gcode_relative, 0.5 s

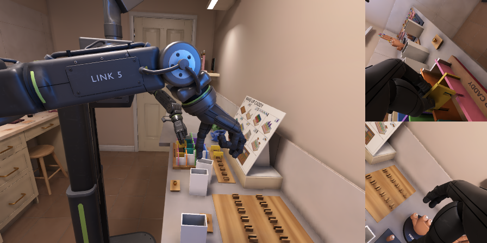R 302 -470 322, 0 0 -100, 100 0 0, 65, tips 13 1 105, 20 78 106, 5 78 105, -8 34 56, -18 33 50. L 355 78 100, 29 -14 -94, 15 98 -11, 0, tips 11 -34 104, 19 -45 106, 4 -46 104, -9 -36 47, -18 -36 42. Base. Camera 146 -783 497, 23 93 -30, 97 -22 4

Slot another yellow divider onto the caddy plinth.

T1 G91 G1 X0.0 Y0.0 Z0.0 A0.0 B0.0 C0.0 S65.0
T2 G91 G1 X0.7 Y0.0 Z-13.3
